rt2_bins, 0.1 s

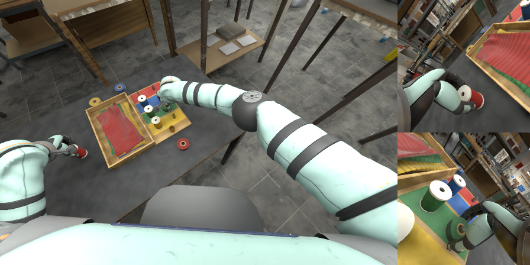R 552 189 28, 0 -1 -100, 78 62 0, 51, tips 13 3 104, 18 66 106, 4 67 105. L 293 468 89, 0 0 -100, -79 -62 0, 29, tips 13 -17 104, 17 -59 106, 3 -59 105. Base. Camera 141 6 582, 44 3 -90, 5 -100 -1

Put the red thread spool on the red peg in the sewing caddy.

0 128 128 129 128 128 128 39 128 128 128 128 128 128 128 129 129 132 126 138 128 128 126 210 128 128 128 128 128 128 128 128 128 128 128 128
